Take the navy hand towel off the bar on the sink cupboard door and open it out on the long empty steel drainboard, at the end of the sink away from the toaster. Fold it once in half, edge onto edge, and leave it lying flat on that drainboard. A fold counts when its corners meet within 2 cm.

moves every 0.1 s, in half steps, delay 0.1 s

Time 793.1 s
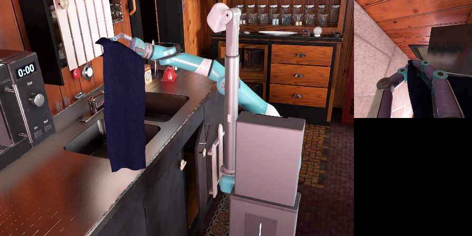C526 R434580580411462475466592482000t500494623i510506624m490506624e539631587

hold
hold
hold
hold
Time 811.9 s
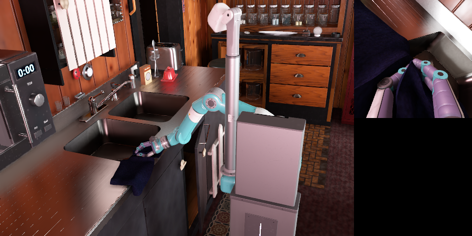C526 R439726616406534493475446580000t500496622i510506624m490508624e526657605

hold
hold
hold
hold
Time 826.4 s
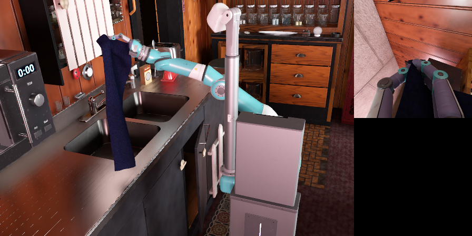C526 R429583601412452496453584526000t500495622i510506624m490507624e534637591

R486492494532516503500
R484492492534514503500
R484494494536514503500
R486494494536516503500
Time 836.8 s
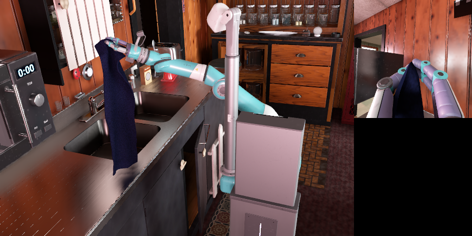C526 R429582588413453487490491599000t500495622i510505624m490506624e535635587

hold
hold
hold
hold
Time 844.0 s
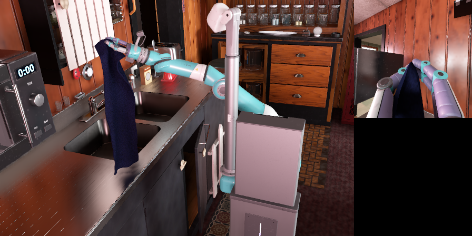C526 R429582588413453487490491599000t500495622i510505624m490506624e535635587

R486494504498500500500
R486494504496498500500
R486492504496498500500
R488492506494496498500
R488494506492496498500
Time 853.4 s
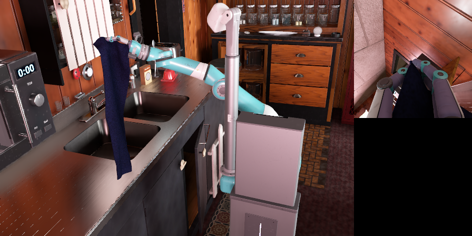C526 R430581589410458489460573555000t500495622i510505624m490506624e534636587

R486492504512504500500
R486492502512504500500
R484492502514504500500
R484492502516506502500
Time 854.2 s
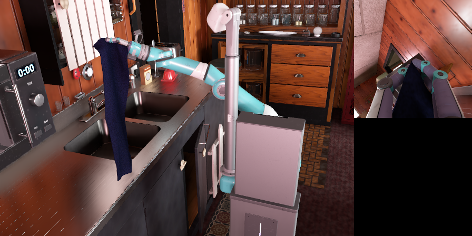C526 R430581588410458486463557573000t500495622i510505624m490506624e535635588

R486492502524508503500
R484494502520506503500
R484494502518506502500
R486494502518506500500
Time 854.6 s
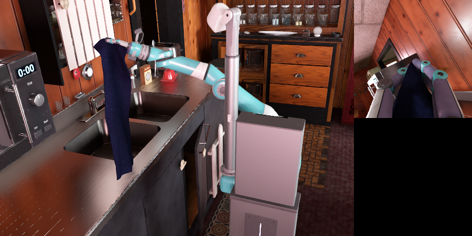C526 R430581588410459485466544583000t500495622i510505624m490506624e534636588

R486492502516506500500
R486492502514504500500
R484494502512504502500
R484494504510502502500
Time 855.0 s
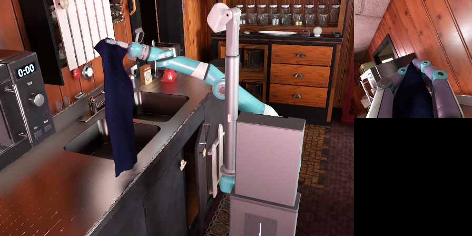C526 R430581587410460484469534589000t500495622i510505624m490506624e535636588

R486492504508502500500
hold
R486492504504502500500
hold
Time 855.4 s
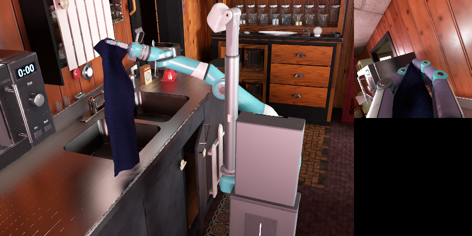C526 R430581587410460483470529591000t500495622i510505624m490506624e535635588

hold
hold
hold
hold
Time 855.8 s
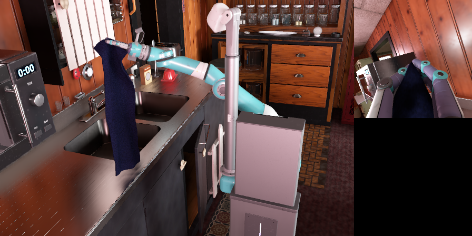C526 R430582587410460483470528591000t500495622i510505624m490506624e535635588

hold
hold
hold
hold
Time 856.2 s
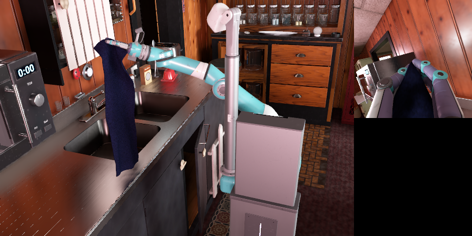C526 R430582587410460483470528591000t500495622i510505624m490506624e535635588

hold
hold
hold
hold
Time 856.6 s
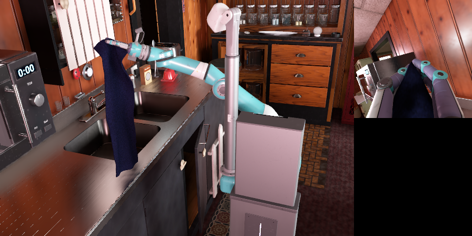C526 R430582587410460483470528591000t500495622i510505624m490506624e535635588

hold
hold
hold
hold
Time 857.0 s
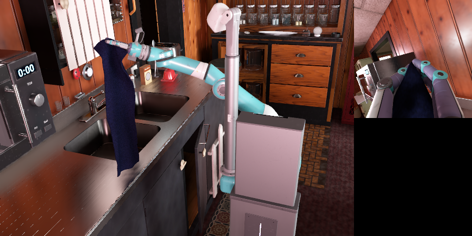C526 R430582587410460483470528591000t500495622i510505624m490506624e535635588

R484492504502500500500
R484492504504502500500
R484492506504502500500
R486492504506502500500
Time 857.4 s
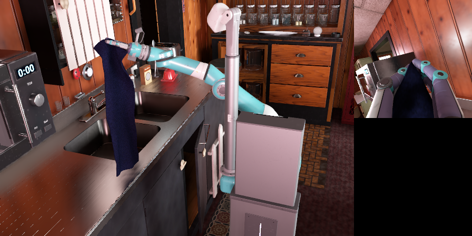C526 R430582587410460483471527592000t500495622i510505624m490506624e535636588

R486492504510504502500
R484492504512506502500
R484492506514506502500
R484492506516508502500
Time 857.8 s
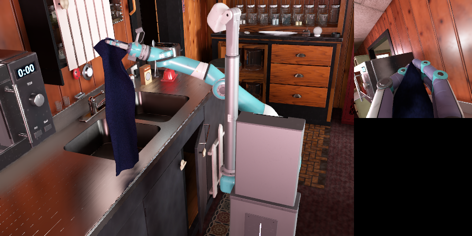C526 R430582587410460483474520594000t500495622i510505624m490506624e534636588

R484490506518510502500
R484490504520510503500
R484492504522510503500
R484492506524512505500
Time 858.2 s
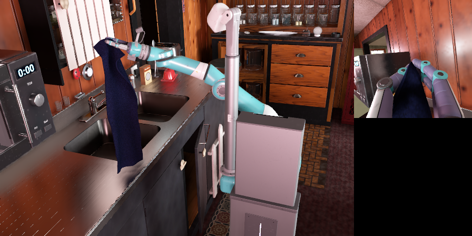C526 R430581587410460484480506598000t500495622i510505624m490506624e534636588

R484492506526514505500
R484492504528514505500
R484492504530514505500
R484490504530514505500
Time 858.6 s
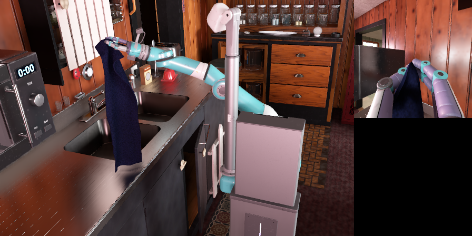C526 R430581587410460485490486599000t500495622i510505624m490506624e534636588

R484490504530514505500
R484492504530514505500
R484492506530514505500
R484490506530514505500
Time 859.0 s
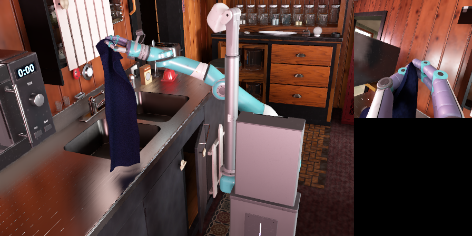C526 R430581587410460486501465594000t500495622i510505624m490506624e534636588

R484492506530514505500
R484492504530514505500
R484490504530514505500
R484490506530514505500
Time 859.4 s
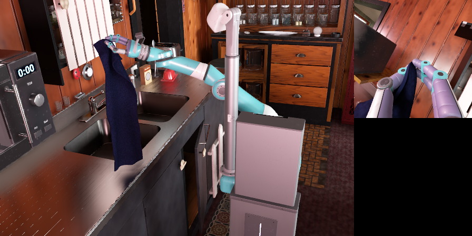C526 R429581588410459486512446583000t500495622i510505624m490506624e534636588

R484492506528514505500
R484492506528514505500
R484490504528514505500
R484492504526512503500
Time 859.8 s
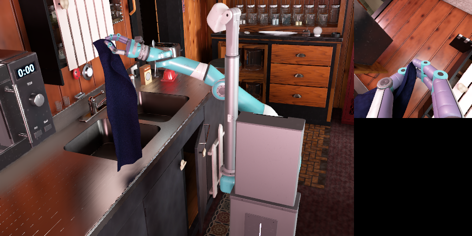C526 R429581588410459487522430568000t500495622i510505624m490506624e534636587

R484492504524512503500
R484490506522510503500
R484490506518508502500
R484492506516508502500
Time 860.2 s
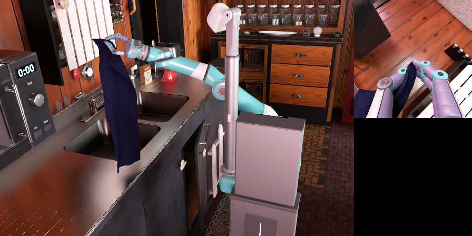C526 R429581588410459487529420553000t500495622i510505624m490506624e534637588

R484492504514508502500
R484492504512506502500
R484492504510504502500
R484492506508504502500
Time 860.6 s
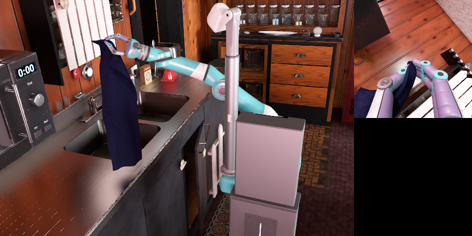C526 R429581588410458488533416544000t500495622i510505624m490506624e534636587

R484492506506504500500
R484490504504502500500
hold
R484492504502500500500
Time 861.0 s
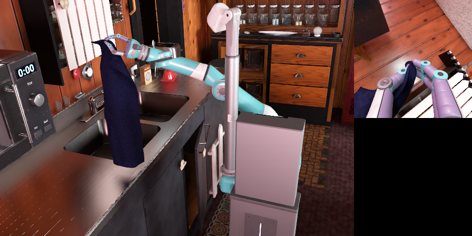C526 R429581588410458488534415540000t500495622i510505624m490506624e534637587

hold
hold
hold
R484492506
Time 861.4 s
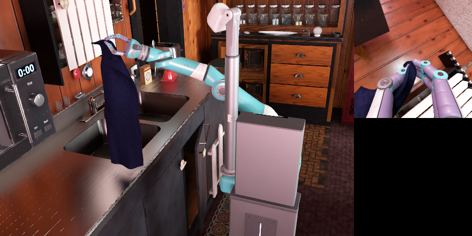C526 R429581588410458488535415539000t500495622i510505624m490506624e534636587

hold
hold
hold
hold
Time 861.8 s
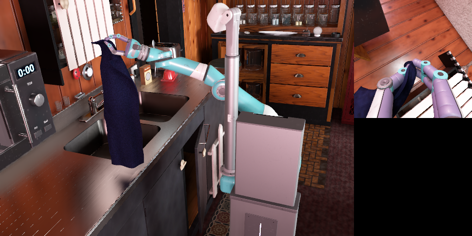C526 R429581588410458488535415539000t500495622i510505624m490506624e534636587

hold
hold
hold
hold
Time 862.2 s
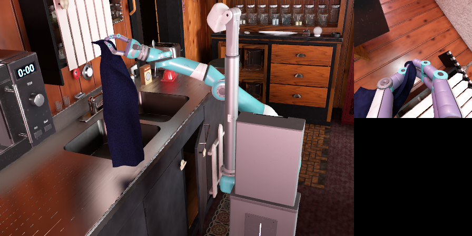C526 R429581588410458488535415539000t500495622i510505624m490506624e534636587

hold
hold
hold
hold
